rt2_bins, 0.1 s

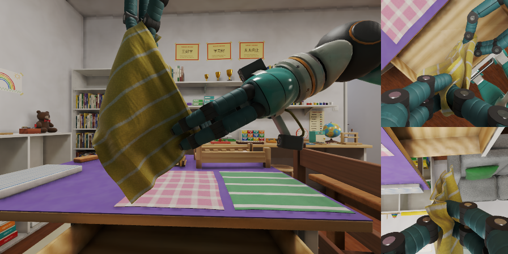R 400 20 954, 0 89 -45, -100 0 1, 0, tips 0 -5 146, 12 5 147, -12 6 148. L 412 82 1096, -1 1 -100, -72 -69 0, 0, tips 0 6 145, 12 -1 147, -12 -2 147. Base. Head 3 0. Camera 183 5 964, 100 5 0, 5 -100 0

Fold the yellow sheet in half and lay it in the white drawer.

0 128 127 128 124 130 128 255 128 128 128 128 128 128 128 128 128 128 129 126 128 126 140 255 128 128 128 128 128 128 128 128 128 128 128 128 128 128
